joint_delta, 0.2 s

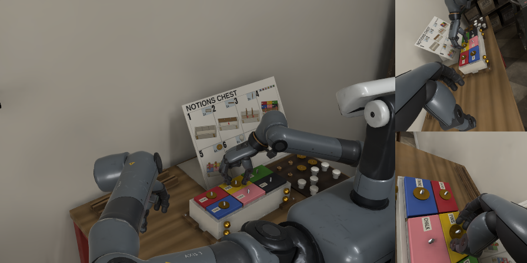R joints 40 53 -40 118 62 -68 11, 561 -92 104, 0 -1 -100, 65 76 -1, 30, tips 17 22 124, 25 68 124, 6 67 125, -13 42 60. L joints 90 116 -83 136 125 -50 -28, 438 260 209, 1 0 -100, -52 85 0, 66, tips 17 -6 124, 27 -88 125, 6 -88 125, -13 -40 67. Torso joints 590. Base. Camera -333 623 936, 73 -47 -50, -54 -84 0

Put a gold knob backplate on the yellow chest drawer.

R500500500500500500500512t500495500i501509500m500508500r500500502 L500500500500500500500501t500500500i500499500r500500500 B500500500
